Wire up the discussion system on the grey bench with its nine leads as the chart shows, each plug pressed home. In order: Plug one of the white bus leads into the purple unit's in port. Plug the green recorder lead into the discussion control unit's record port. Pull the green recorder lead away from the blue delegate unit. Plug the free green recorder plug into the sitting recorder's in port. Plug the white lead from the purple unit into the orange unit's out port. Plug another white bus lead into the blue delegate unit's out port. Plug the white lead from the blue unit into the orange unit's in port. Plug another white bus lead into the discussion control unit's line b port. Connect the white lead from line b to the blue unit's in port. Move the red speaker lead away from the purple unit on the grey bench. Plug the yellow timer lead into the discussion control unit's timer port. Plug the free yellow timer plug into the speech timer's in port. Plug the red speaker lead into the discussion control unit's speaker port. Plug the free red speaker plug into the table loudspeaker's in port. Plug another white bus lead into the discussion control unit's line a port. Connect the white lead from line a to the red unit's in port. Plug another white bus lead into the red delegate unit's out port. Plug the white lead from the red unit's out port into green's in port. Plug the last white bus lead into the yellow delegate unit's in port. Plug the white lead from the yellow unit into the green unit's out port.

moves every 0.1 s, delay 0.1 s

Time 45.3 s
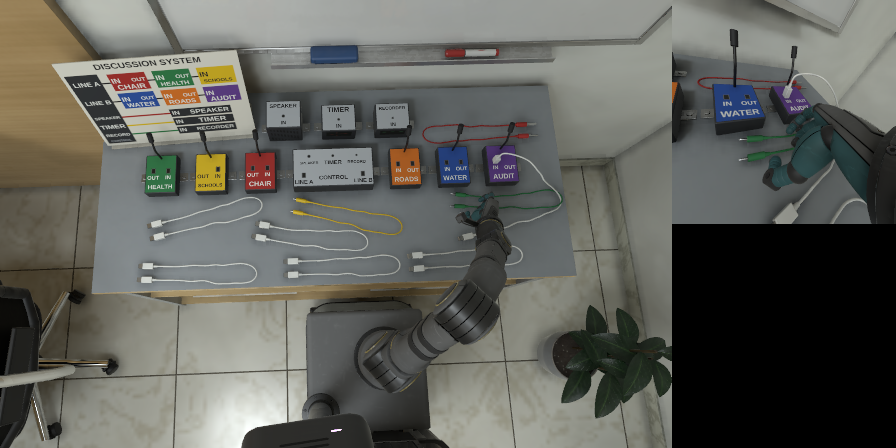C577 R591806335470591529570500572023t514516590i513565592m505537562e556706262

Ri501496500
Ri500498500
Rt500502500
Rt501504500
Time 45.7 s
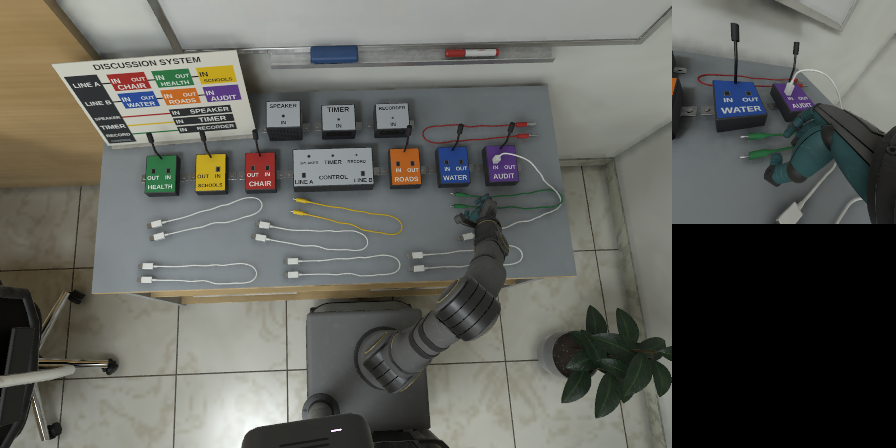C577 R591808336470591529570500572017t514518590i514557592m505537562e556707263

R500501501t501503499i501496498
R498506504t500502500i500499500
R496513508500501500500t500503499i501496499m500499499
R494523511500502500500t500501501i500502501m500499500
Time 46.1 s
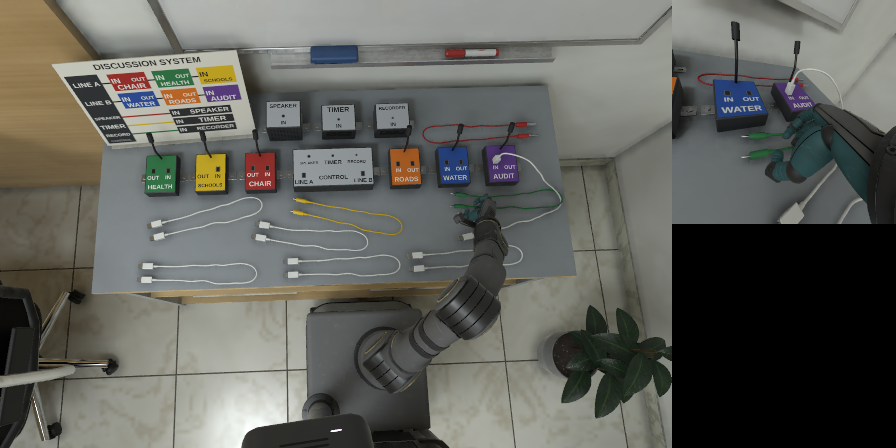C577 R591809336470591529570500572012t514522590i515555591m505537562e556707263

R495529512500503500500m500500501
R496529509
R498523505t500499500
R499515502
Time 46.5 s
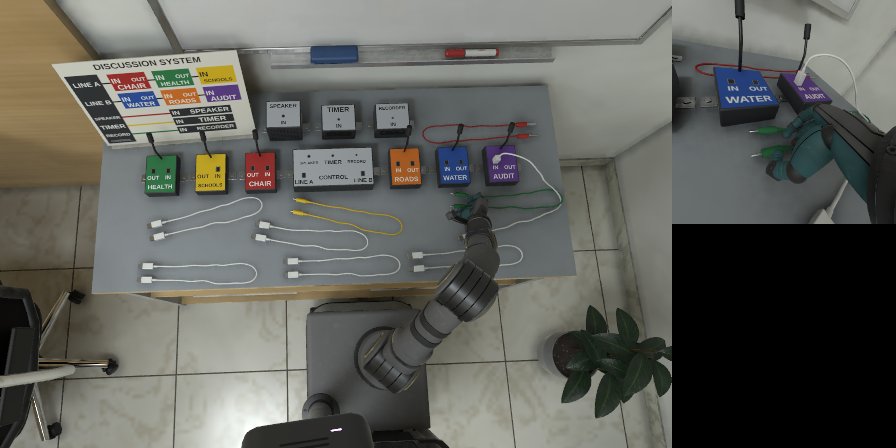C577 R589818340470591530572500570012t514523591i515557592m505537562e558712271

R500509500
R500505496e504502500
R500502491
R500501488
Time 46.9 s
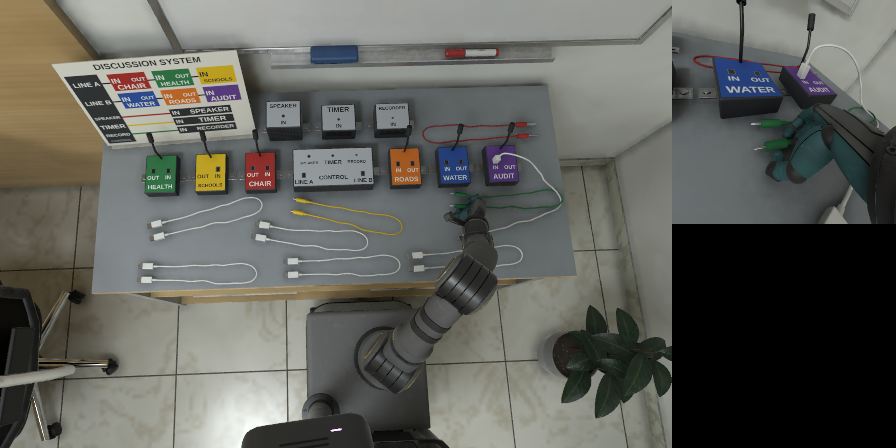C577 R589822339471591530572500570012t514522591i515557592m505537563e558714274

R500500487
R500500491i499500500
R500499495
R501493499500499501500
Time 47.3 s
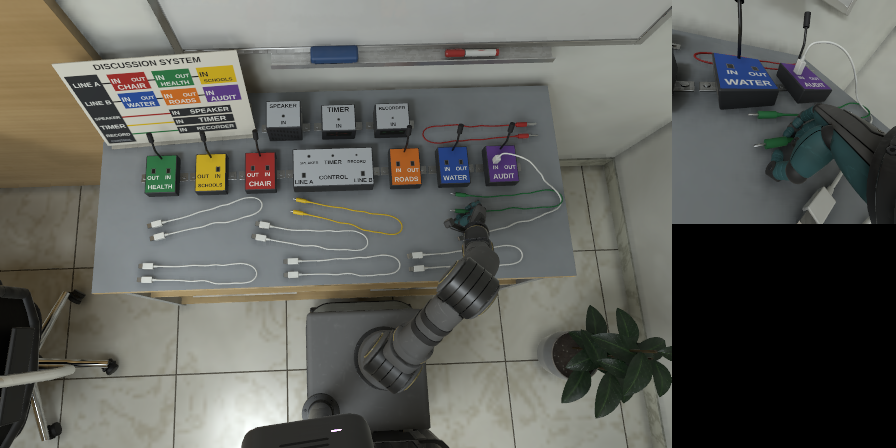C577 R589822335471591530572500570013t514522591i514557592m505537563e559713272

R503486500501496501500
R507480501503488504500
R510479502504480506500
R514480501505473508500
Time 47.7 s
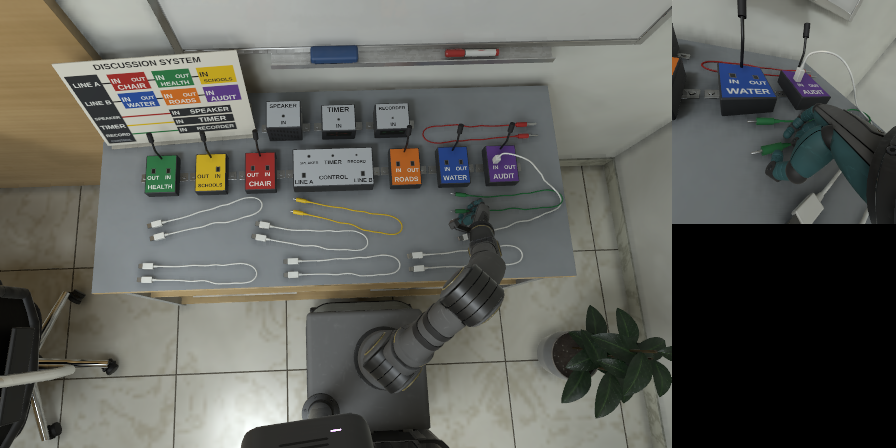C577 R590817336466589530566500575013t514522591i514557592m505537563e560711269

R516482500505470509500
R516487498504473508500
R514492498503478507500
R509497499502485505500
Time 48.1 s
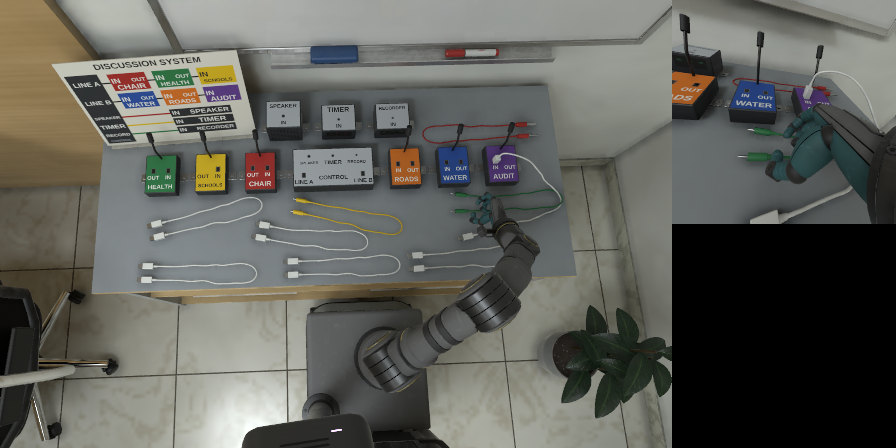C577 R595811335450584520538500592013t514522591i514557592m505537563e568715266

R505501500501491503500
R502502500
R501501500500498500500
hold
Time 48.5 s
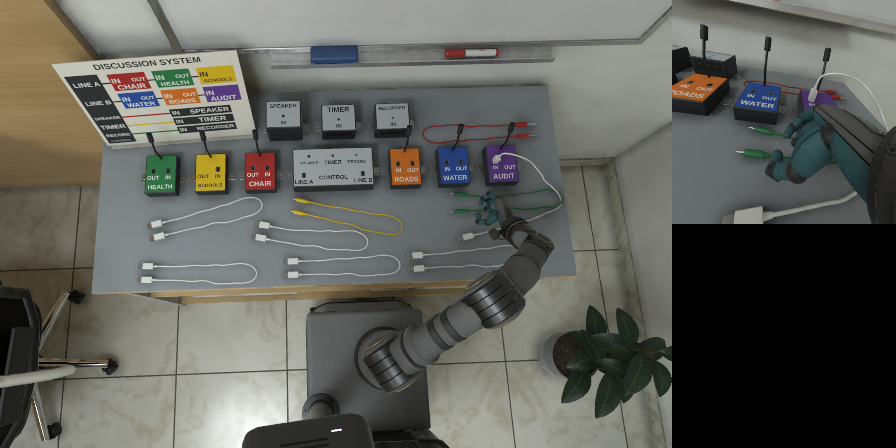C577 R597811335445582516528500596013t514522591i514557592m505537563e572720268

hold
hold
R496505503501495500500
R492511504501488500500
R488518506500481500500
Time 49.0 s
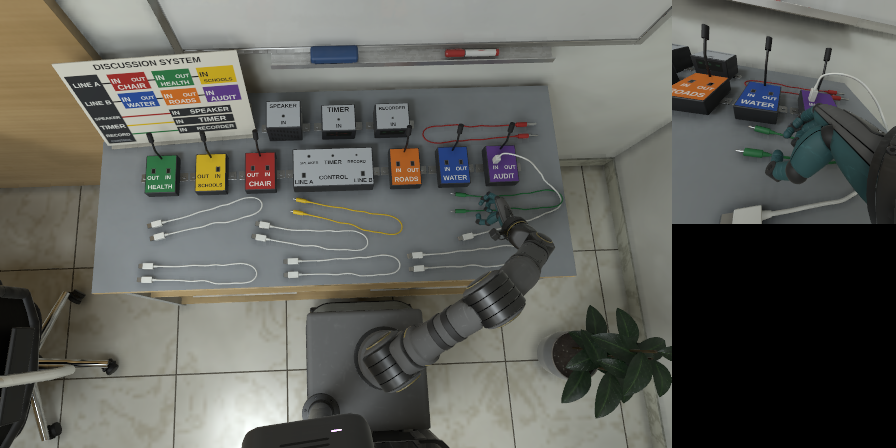C577 R597811335445582515526500597013t514522591i514557592m505537563e573720268

R486522506500477500500
R486522505500481500500
R487519503500488500500
R491513502
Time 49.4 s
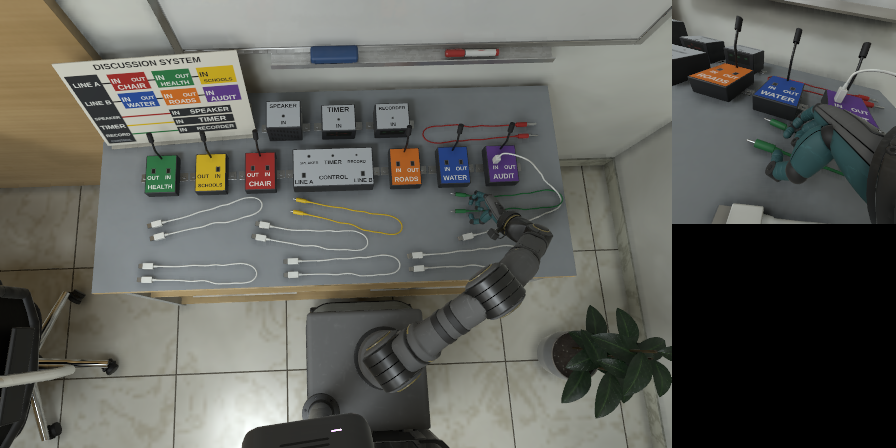C577 R592818336443582501502500600013t514522591i514557592m505537563e576729273

R494509501
hold
R499502500
hold
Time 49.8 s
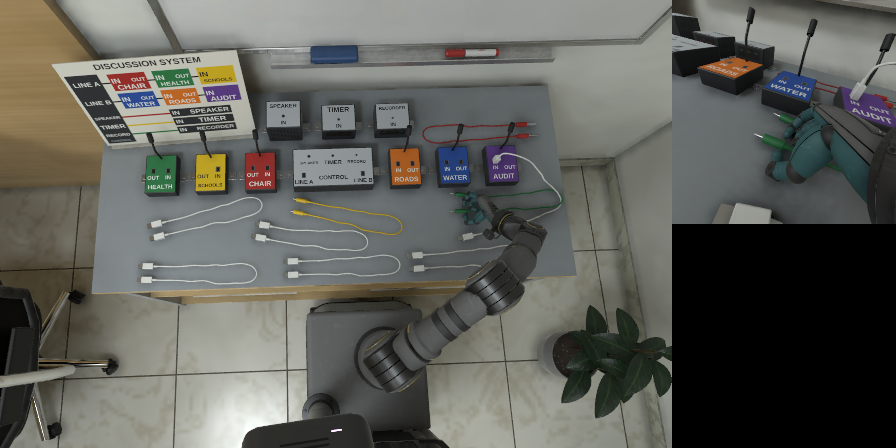C577 R590822337443582499498500600013t515522591i514557591m505537563e577731274

hold
hold
hold
hold
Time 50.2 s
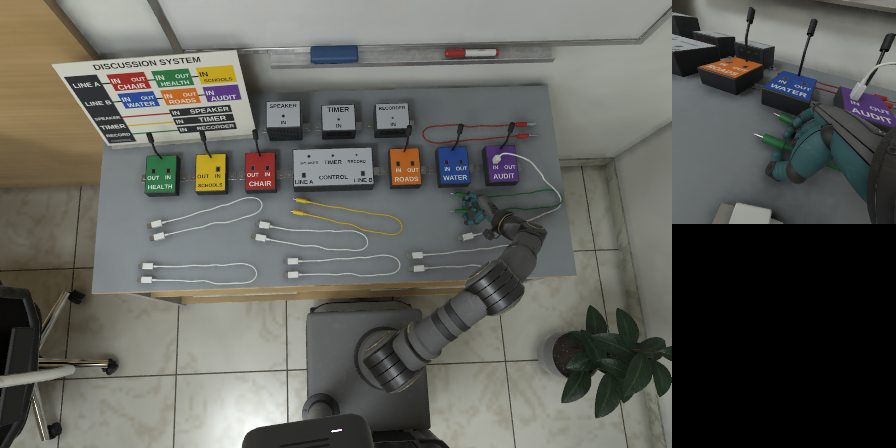C577 R590822337443582499498500600013t515522590i514557591m505537563e577731274

Rt500504500i501496500
Rt500505500i501495500
hold
Ri500495500
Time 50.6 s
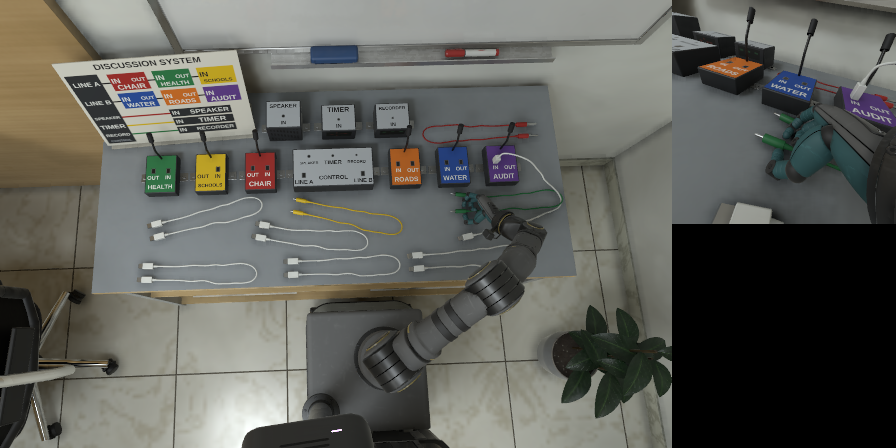C577 R590822337443582499498500600009t515524590i515554591m505537563e577731274

Ri500495500
Rt499502500i500495500
Rt499502500i500495500
Rt499500499i500499499
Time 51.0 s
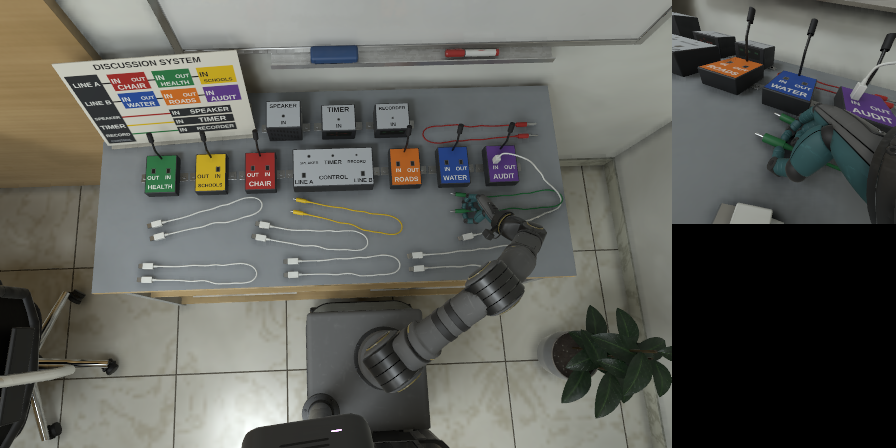C577 R590822337443582499498500600004t515527590i515549592m505537563e577731274

Rt500507497i501492496m500500498
Rt501514493i503487492m500500497
Rt501516492i503485491
Rt501516492m500500497
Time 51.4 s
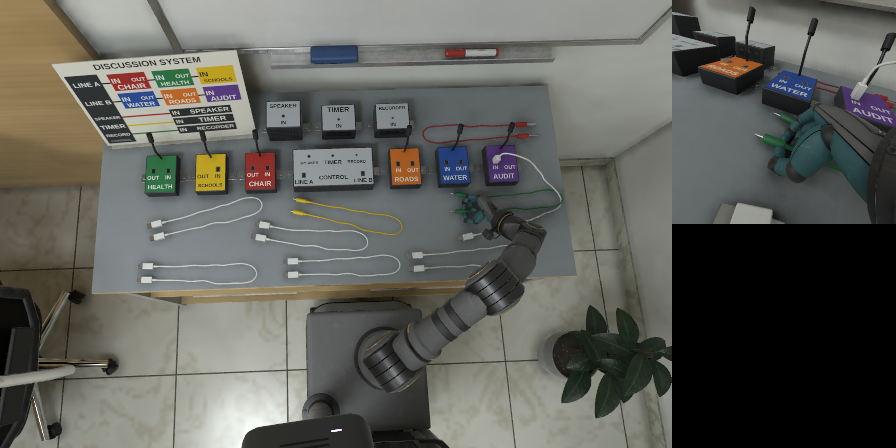C577 R589822337443582499498500600002t515528590i516547591m505537561e577731274

hold
Rm500500497
hold
hold
R492494497i503485490m500500498
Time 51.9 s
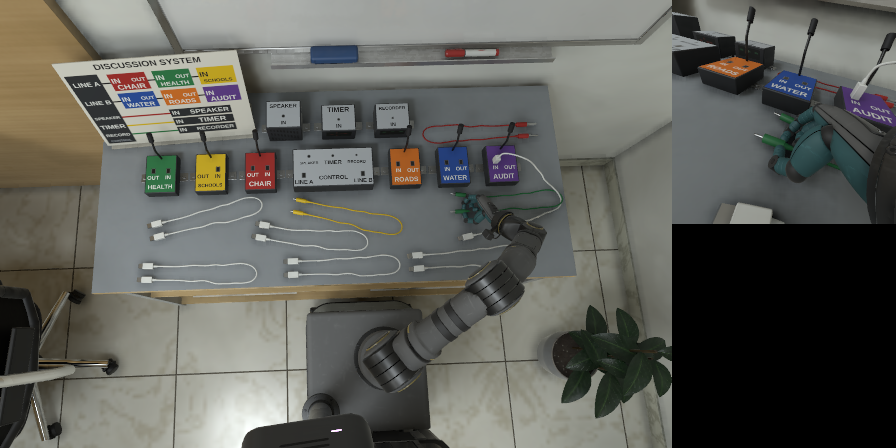C577 R590822337443582499498500600001t515528590i516547591m505537557e577731274

R484485494498498500500
R471472493492493499500t502514492i503487491m500500498
R462463496485486497500t502515492i503486491m500500498
R455458501479483493500t502516491i503485490m500501498
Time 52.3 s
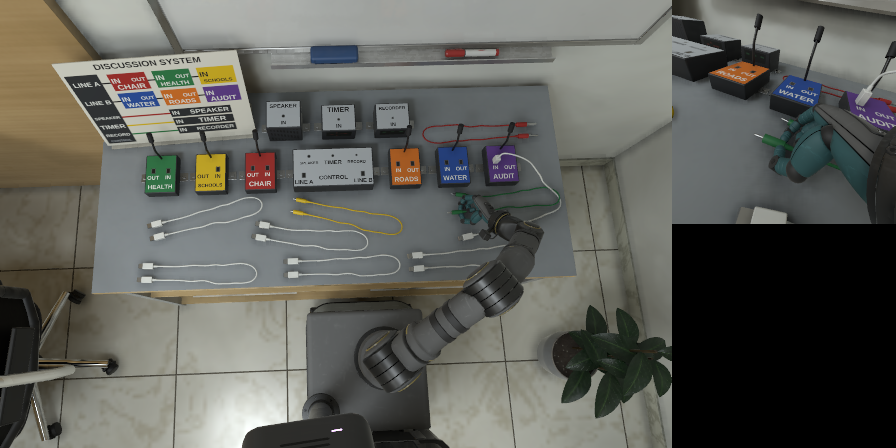C577 R585818335443582495495502600001t515528590i516547591m505537555e573726274

R452457506477483490500
R451458511477486485500
R450459514478488481500
R450461516480490477500
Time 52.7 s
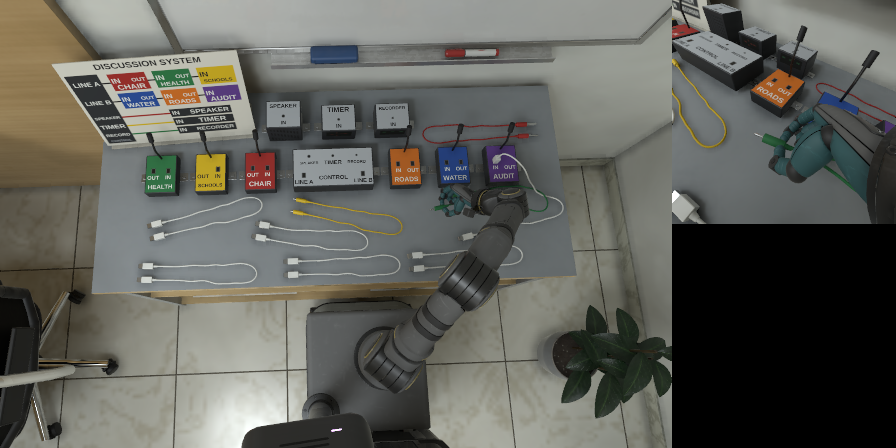C577 R569804335456582465479529593002t515528590i516547591m505538553e558715276

R449463517483492475500
R448466517486494473500
R447469518490495471500
R446473517493497470500
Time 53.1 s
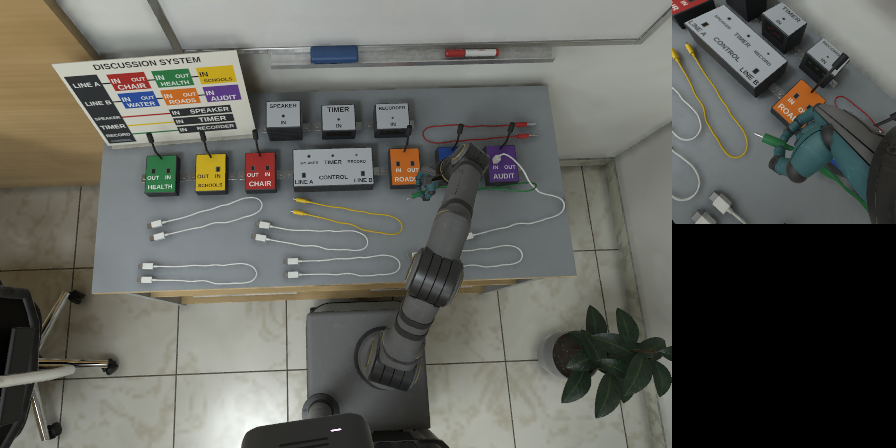C577 R553791340485581444482554582002t515528590i516547591m505538553e541710277

R444478516497497469500
R442485514500498469500
R440493513504497469500
R442505514508497470500
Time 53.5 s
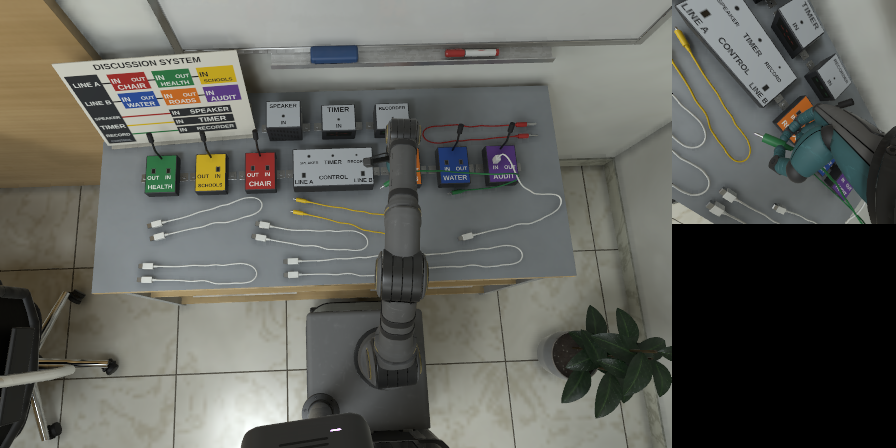C577 R534782345517578439500562579002t515528590i516547591m505538553e527709277

R447517517511496471500
R462528525515495474500
R478534534518493476500
R495534542521491479500
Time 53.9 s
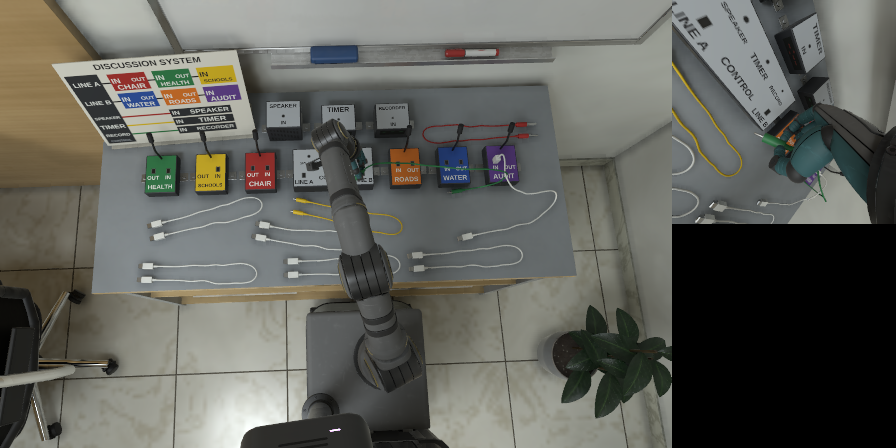C577 R517786351546573449517549586001t515528590i516546591m505538553e512715280

R506529546523490483500
R511521542521491488500
R512514535516492493500
R510509524510495496500
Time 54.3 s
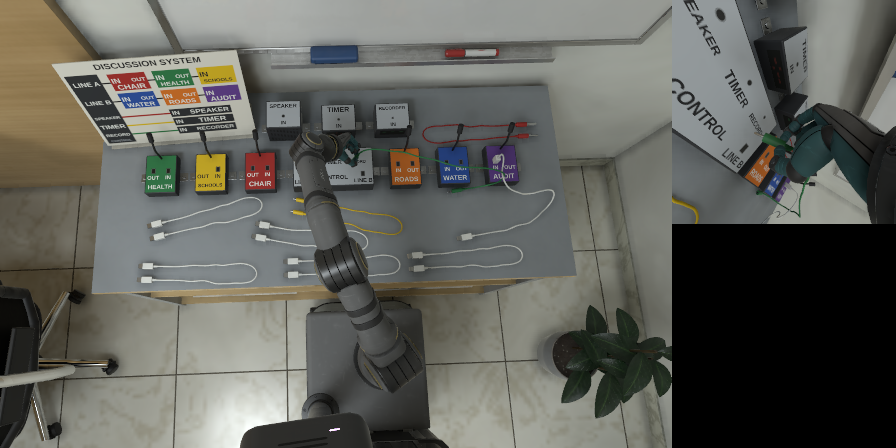C577 R516796367566571474515522596001t515528590i516546591m505538553e503725284

R508505516
R506502508
R504501503t502512493i502489493
Rt502507496i501493496m500500499
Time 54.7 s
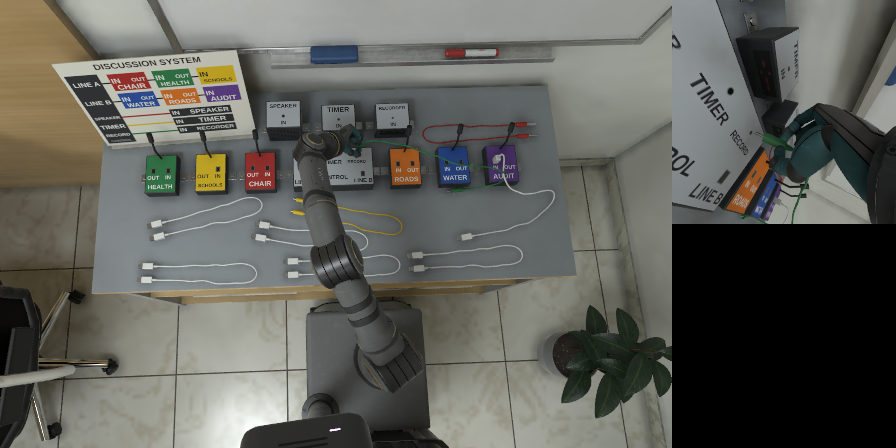C577 R519799374569570483512513598001t515528590i516546591m505538553e501729286

Rt502507497i501494497
Rt501507497
hold
hold
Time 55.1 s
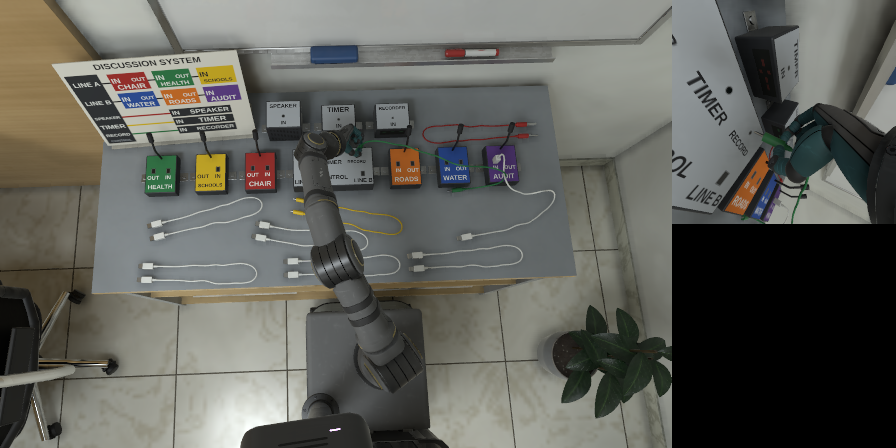C577 R519799374569570483512513599002t516528590i516547591m505538552e501729286

hold
R502499500
hold
hold
hold
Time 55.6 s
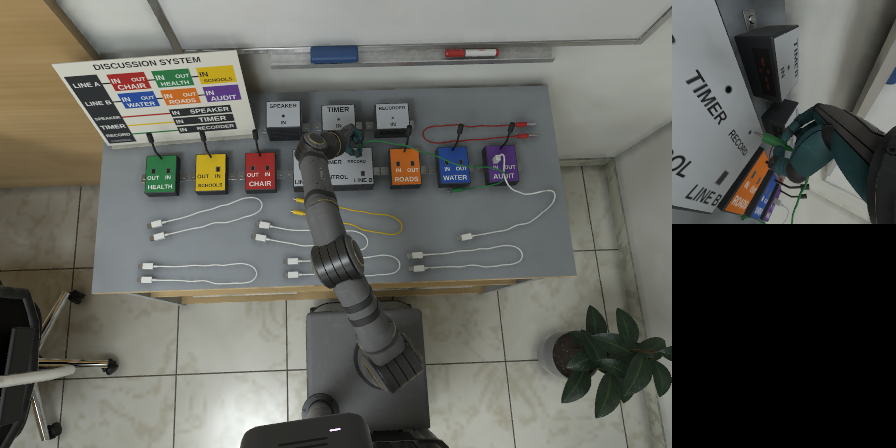C577 R519799374569570483512513599002t515528590i516547592m505538552e502728286

hold
R500501500498499499500
R500502499496498498500
R501503500
R501503500498499499500
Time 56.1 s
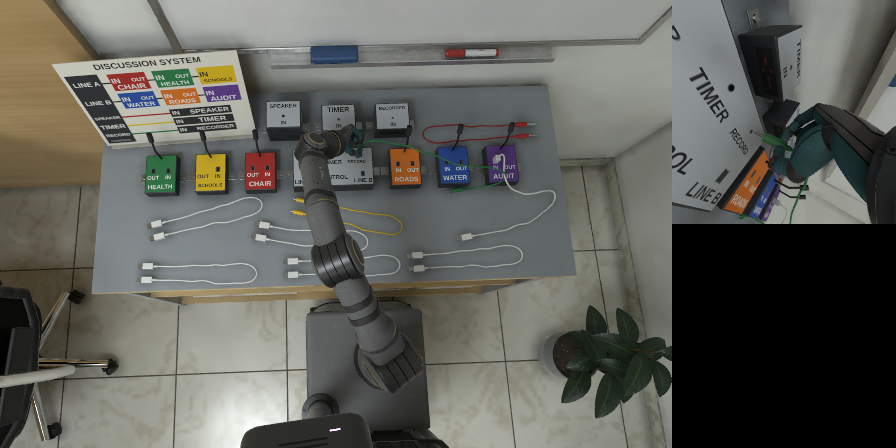C577 R519799374570569482511515598002t515528590i516547592m505538552e502729287

R502503501
R502503501
R503502501
R503502501
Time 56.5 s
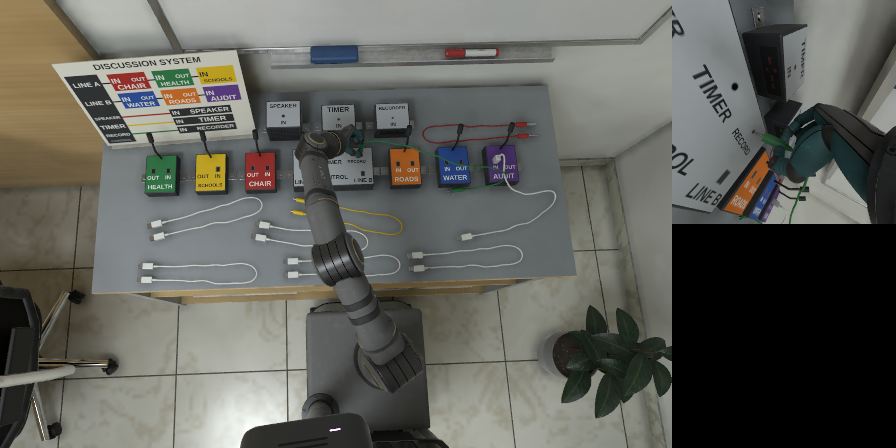C577 R520800374571568481510516598002t515528590i516547592m505538552e502730287

hold
R501501500500500499500
R498501499502500495500
R496501498505500491500
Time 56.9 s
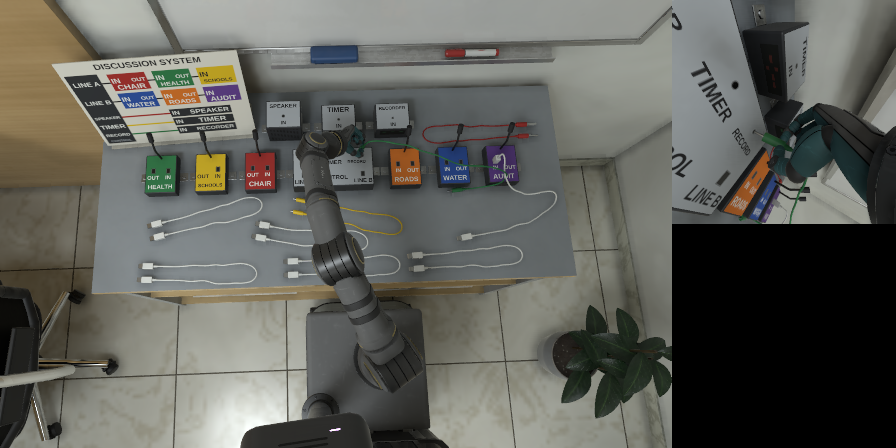C577 R520801374571568481511516598002t515528590i516547592m505538552e502730287

R495501497507500487500
R495501497507500486500t501508496i501492495m500500501
R494501497508500485500t502510495i502491494
R494501497507500486500t502512495i502490494
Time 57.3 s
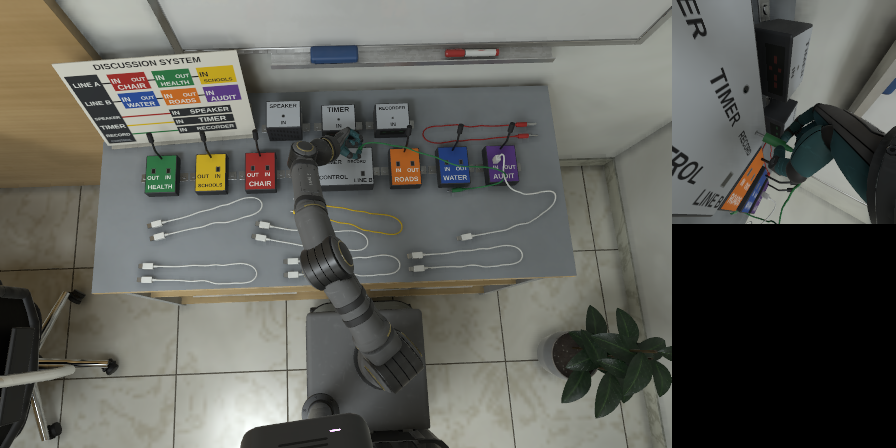C577 R519801373580558486512507599002t515528590i516547591m505538552e496733286

R495501498505500490500t502513494i502488493
Rt502514493i501486491
R500501499t502516491i502485489
hold
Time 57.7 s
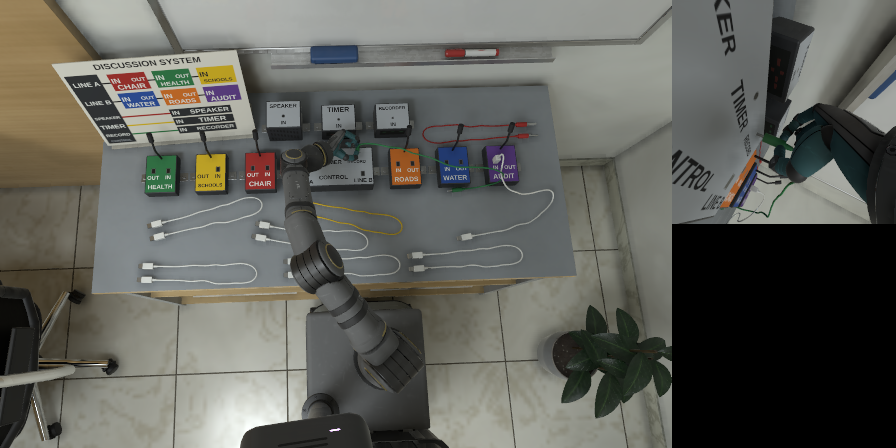C577 R517801373586550489513500599002t515528590i516547592m505538553e492738285

hold
Ri503485490
Rt503517490i504484489
R501503499t503518490i504483488
R501505498t503518489
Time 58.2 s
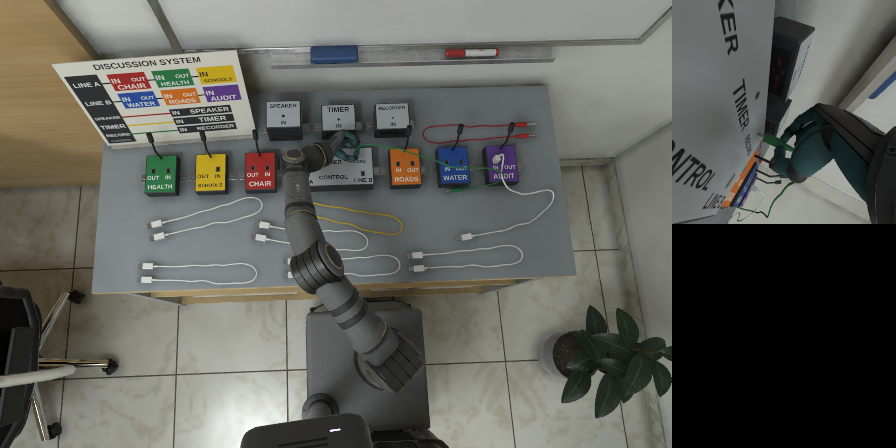C577 R517801373586550489513500599001t514528590i516547591m505538553e492738284

R501507498
R500509499
R500509500
R500510500
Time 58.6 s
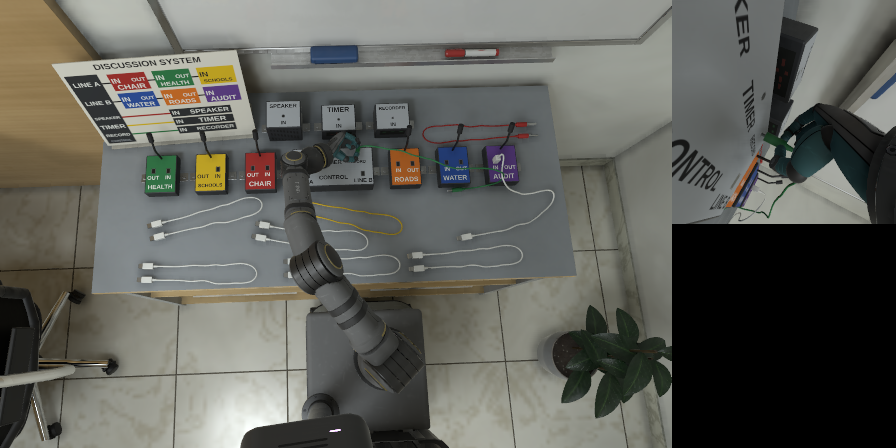C577 R517802372586550489513499599001t514529590i515547591m505538553e491738284

R501511500
R501512499
R501513499
hold
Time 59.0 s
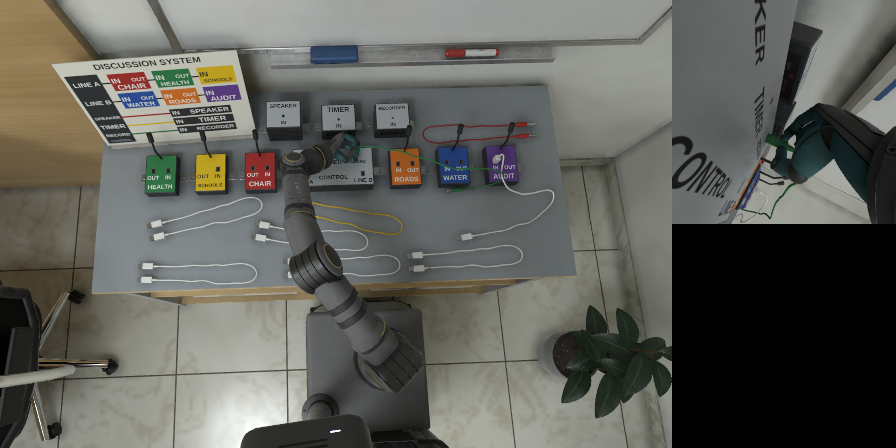C577 R517804372586550490513499599001t513529589i515547592m505538553e491740285

hold
hold
R501501501500500500500
hold
hold
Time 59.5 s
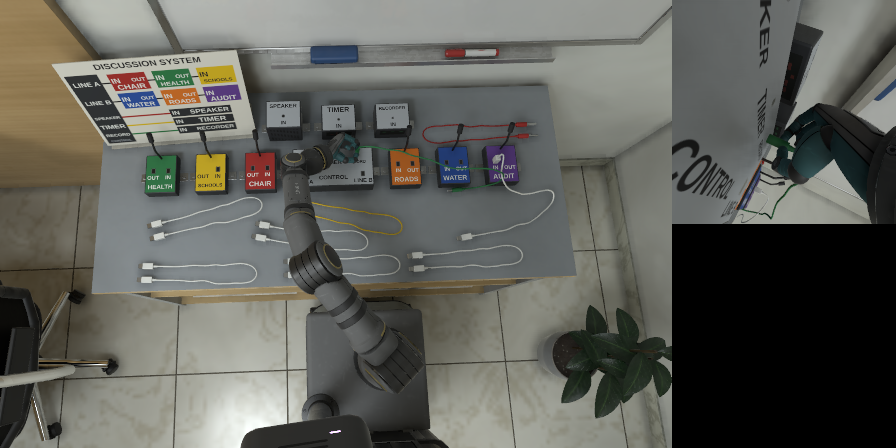C577 R517804372586550490513499599001t512529589i515547592m505538553e491740285

R501501501
hold
R501500501
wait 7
Rt503513493i503487492
Rt501504498i501496498
R501500500t500499500i500501500
Rt500499500
Rt501498500i500502500
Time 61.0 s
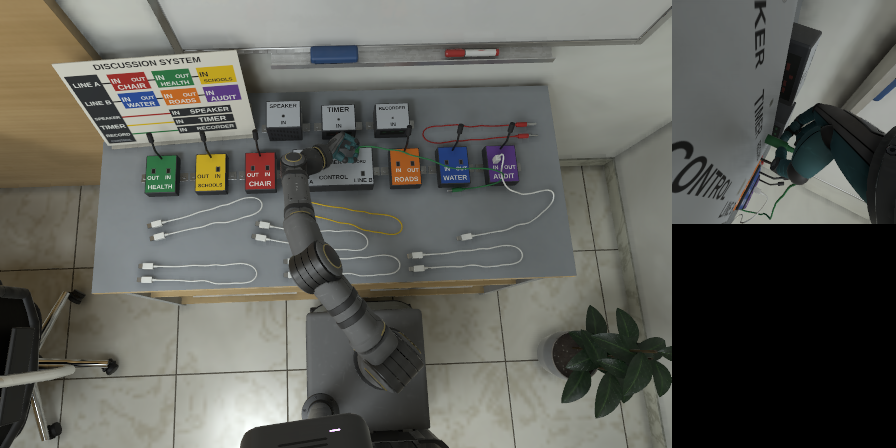C577 R517804372586550490512499599003t512527590i515548592m505538553e491740285

Rt501498500i500502500
Rt500494500i499508499m500499502
Rt500491501i498510499m500499505
Rt501495501i499507500
Rm500500505
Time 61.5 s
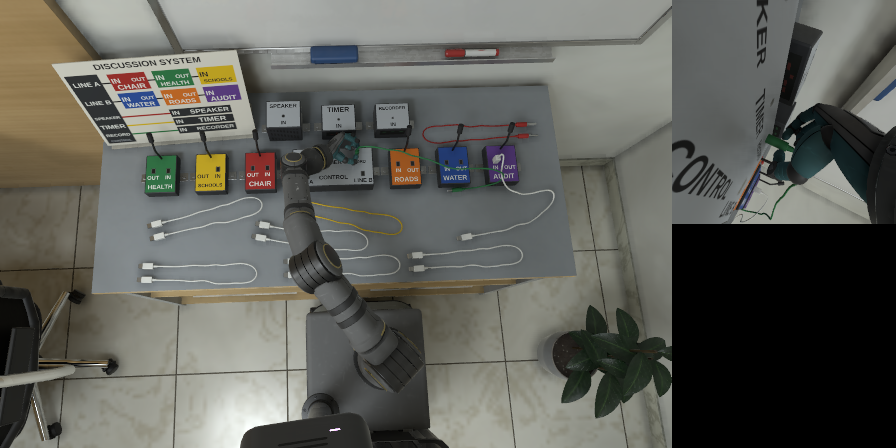C577 R517804372586550490513499599012t513521590i515555591m505537555e491740285

Rt501501500m500500505
hold
R500499500
R496497500m500500501
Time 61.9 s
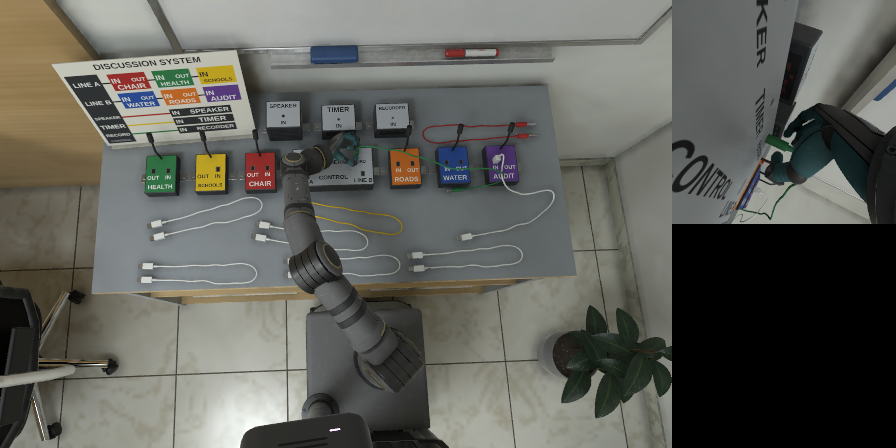C577 R517804372586550490513499599015t514520590i514558592m505537561e491740285

R490493501
R484490502
R482485503500500501500
R484474502499500503500
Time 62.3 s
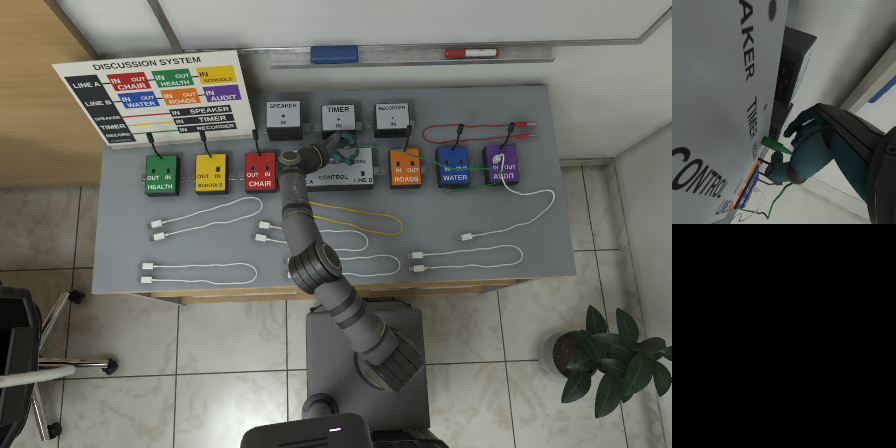C577 R514802373586550490512499599015t514520590i514558592m505537562e491740285

R491461501498499506500
R502448499497498511500
R514441497496498514500
R526440495495498516500
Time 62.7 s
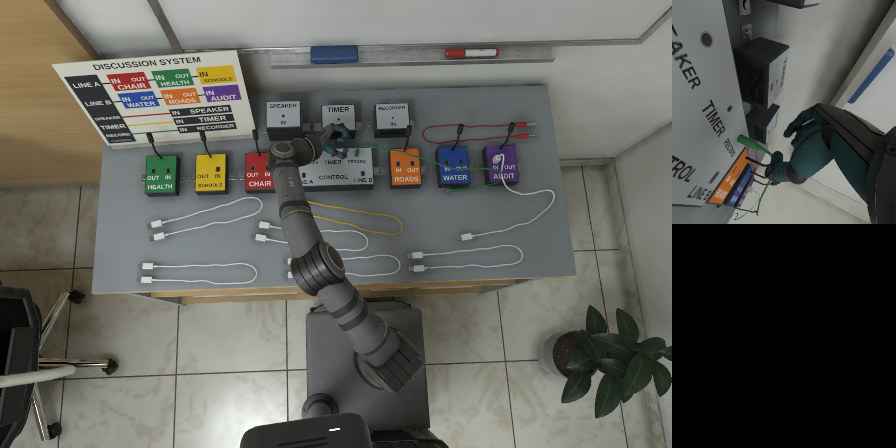C577 R510791373583555490511501599015t514520590i514558592m505537562e493733283

R536443493495499517500
R545449492496499517500
R552455491497499517500
R557463490497499517500
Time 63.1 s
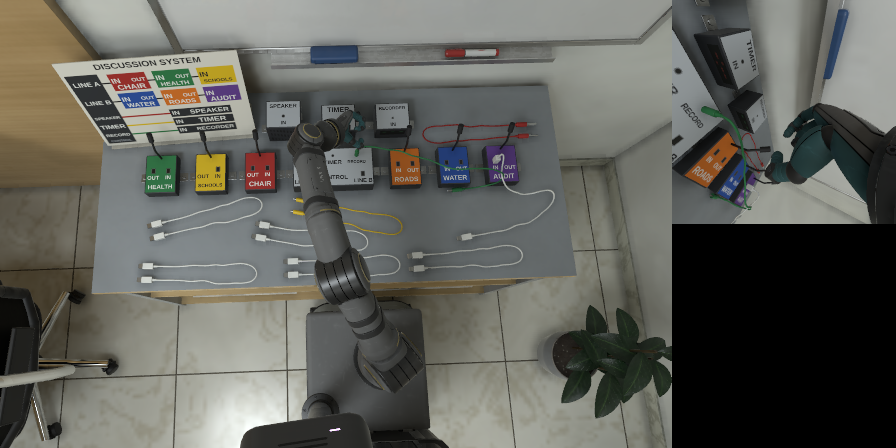C577 R520771371571569488508509599015t514520590i514558592m505537562e506716277

R562470489498500517500
R564479489499500517500
R566486488500500516500
R567495488501499516500
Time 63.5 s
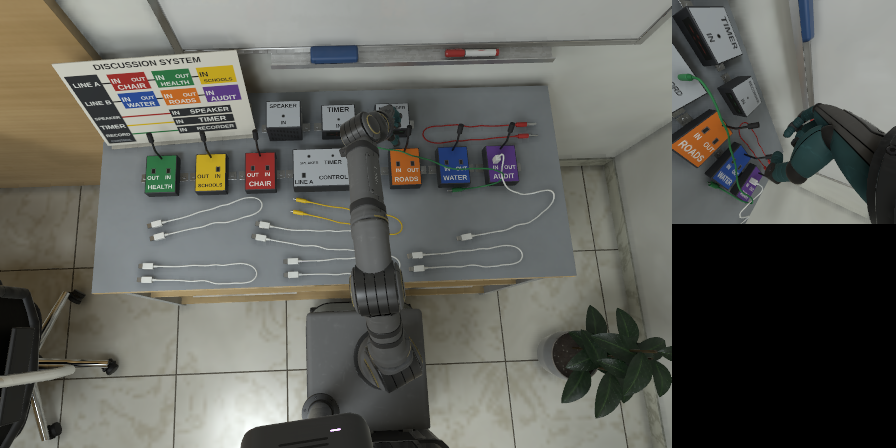C577 R540761367555582486505513599015t514520590i514558592m505537562e520706271

R567502488502499517500
R567510488503499517500
R566517488503499517500
R564524488504499516500
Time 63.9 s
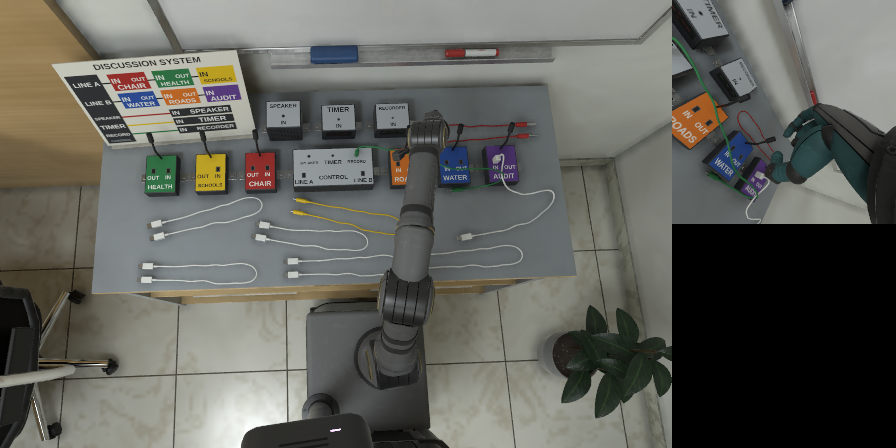C577 R563761363538592488501512599015t514520590i514558592m505537562e531703267

R561530489505499516500
R557535489506499516500
R553538490506498516500
R543536492506498514500
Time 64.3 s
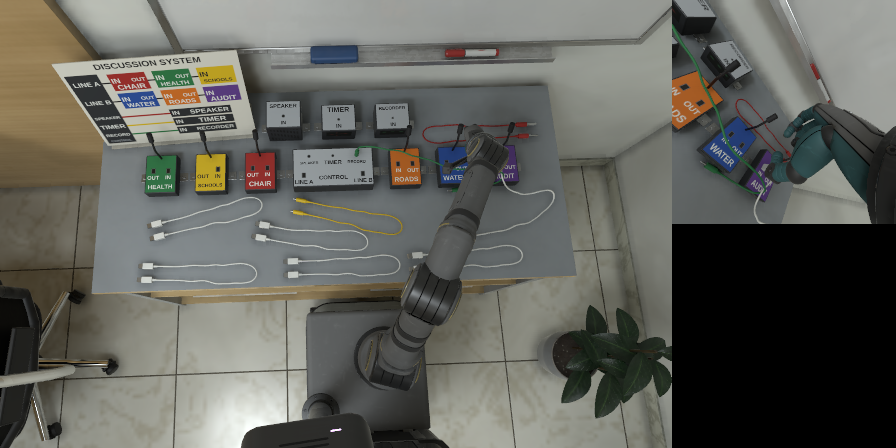C577 R584771360520598493498507600015t514520590i514558592m505537562e542705269

R532531494505498511500
R519521497504499507500
R510514498502499504500
R504507499501500502500
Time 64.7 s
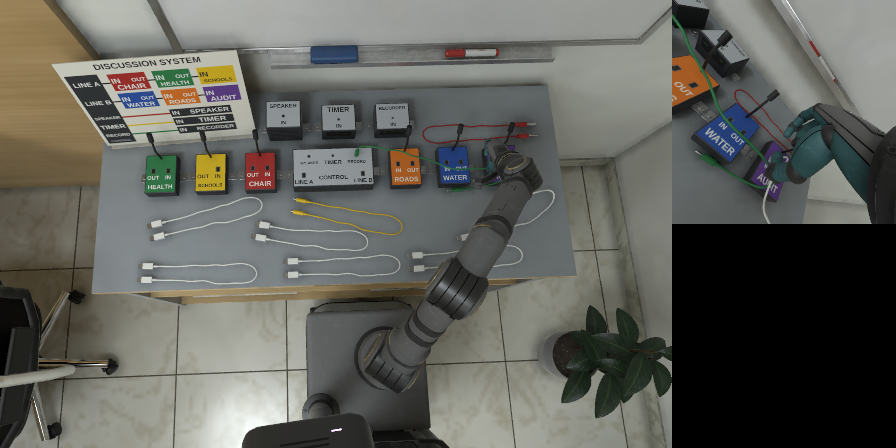C577 R596782358505600499496501600015t514520590i514558592m505537562e554710272

hold
hold
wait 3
R499500501
hold
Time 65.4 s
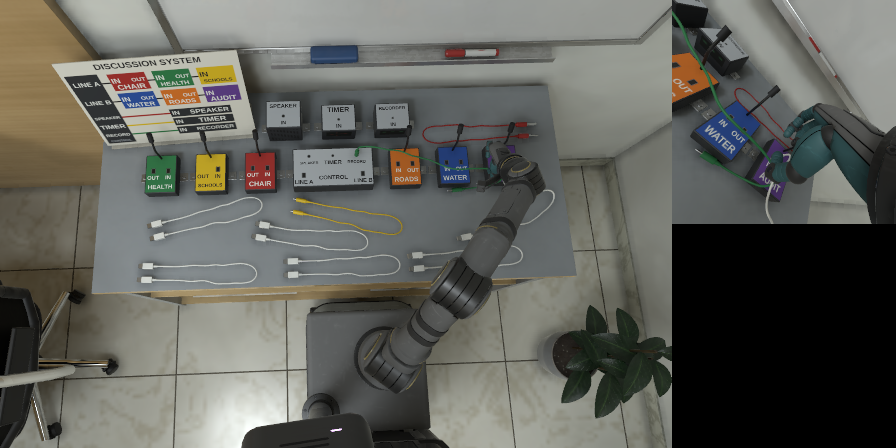C577 R597784357503600500496500600015t514520590i514558592m505537562e555711272

hold
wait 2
Rt500498504i499504505
Rt500489511i498514512
Rt500478513i498524512
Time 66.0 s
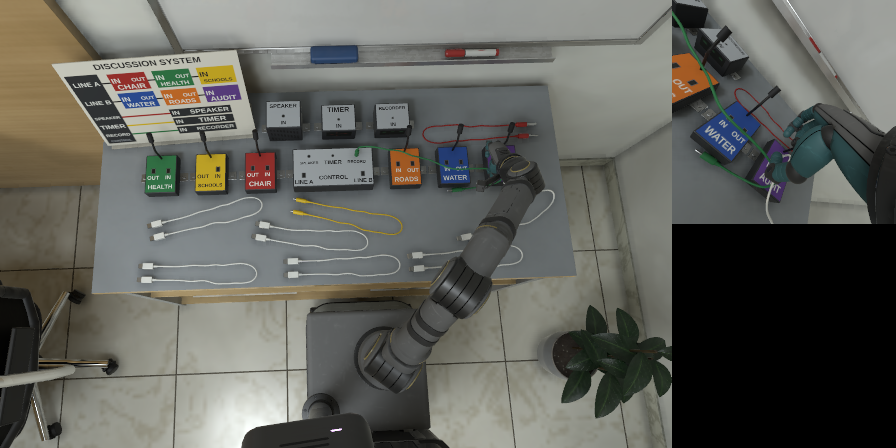C577 R596784358504600500496500600018t514519593i513561595m505537562e555711272

Rt500474509i500524506
Rt499480503i501513501
Ri501506499
Rt499496499
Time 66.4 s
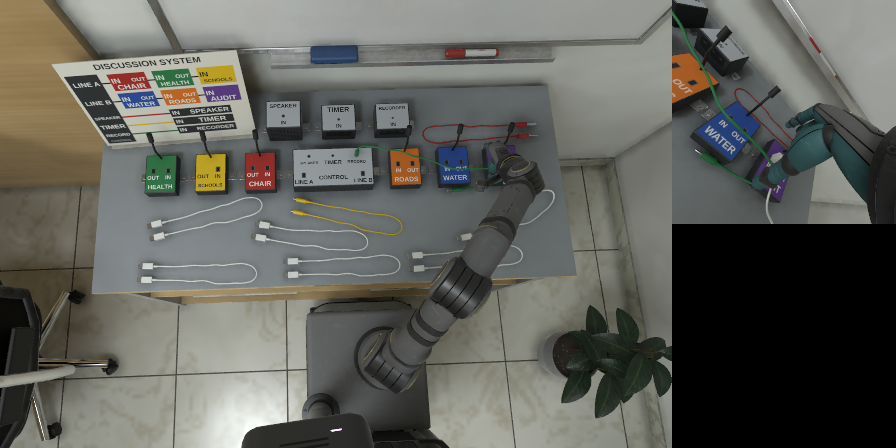C577 R596784358504600500496500600058t514492604i513587604m505537562e555711272

hold
hold
R500493500t500508501i500497501
R500487500t500512501i500491501
R499484500t500513501i500489501
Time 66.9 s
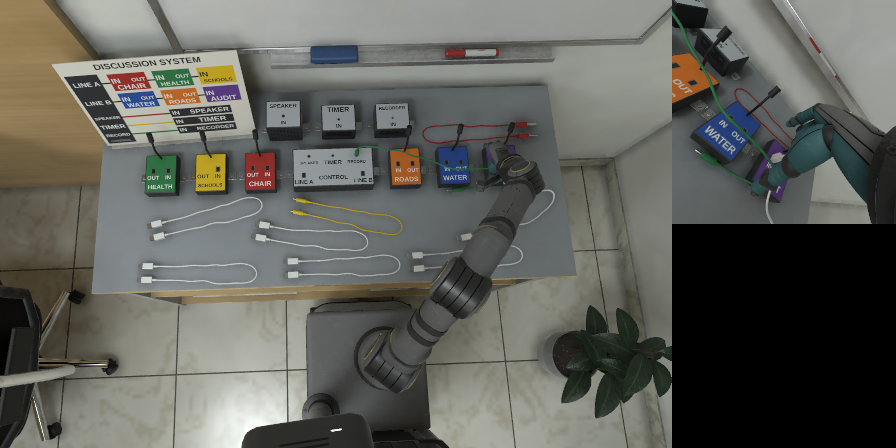C577 R596784358503600500496500600059t513491604i513588604m505537562e555711272

R499488500t500512500i500488500
R499500500t500512500i500488500
R500511500t500513500i500487500
R500515500t500512500i500488500
